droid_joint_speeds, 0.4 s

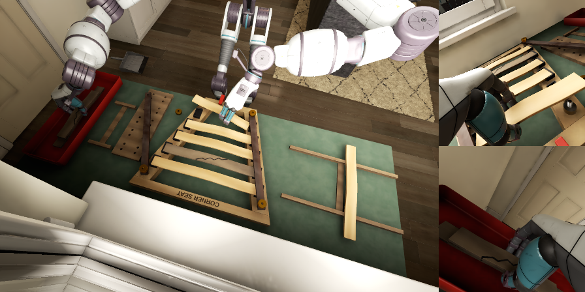R joints 71 58 -40 91 28 -108 106, 720 -606 38, 0 -4 -100, -5 -100 4, 34, tips 22 30 154, 34 85 155, 9 85 155. L joints 118 47 -107 130 37 -60 90, 610 32 77, -2 -18 -98, -97 23 -2, 32, tips 21 -33 153, 34 -85 154, 9 -85 154. Torso joints 371. Base. Camera 1154 88 789, -47 -7 -88, -21 98 3

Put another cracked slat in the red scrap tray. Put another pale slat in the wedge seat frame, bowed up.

[0.00, 0.00, 0.00, 0.00, 0.00, 0.00, 0.00, 0.67, 0.000, -0.008, 0.001, 0.000, 0.009, 0.000, 0.000, 0.009, 0.001, -0.03, -0.02, 0.02, 0.02, -0.05, -0.15, 0.13, 0.85, 0.000, 0.000, 0.000, 0.000, 0.000, 0.000, 0.000, 0.000, 0.000, 0.000, 0.000, 0.000, 0.000]
